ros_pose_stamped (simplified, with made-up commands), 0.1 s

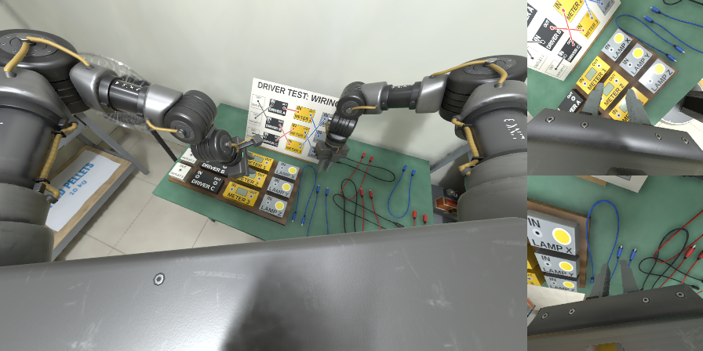R 466 -282 119, -23 9 -97, 2 -100 -9, 20. L 443 6 228, 28 -39 -88, -96 -3 -29, 40. Base. Camera 117 -6 732, 48 -4 -87, -9 -100 0
right_pose: {position: {x: 0.4663, y: -0.2815, z: 0.1193}, orientation: {x: -0.992, y: -0.015, z: 0.117, w: 0.046}}
right_gripper: {position: 0.0196}
left_pose: {position: {x: 0.4428, y: 0.0059, z: 0.2275}, orientation: {x: 0.675, y: -0.695, z: 0.246, w: 0.037}}
left_gripper: {position: 0.0400}
base: {forward: 0.0000, left: 0.0000, turn_left: 0.000}

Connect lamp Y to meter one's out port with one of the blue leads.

right_pose: {position: {x: 0.4684, y: -0.2816, z: 0.0999}, orientation: {x: -0.987, y: 0.096, z: 0.123, w: 0.038}}
left_pose: {position: {x: 0.4472, y: 0.0010, z: 0.2239}, orientation: {x: 0.778, y: -0.567, z: 0.257, w: 0.082}}
base: {forward: 0.0002, left: 0.0000, turn_left: 0.000}
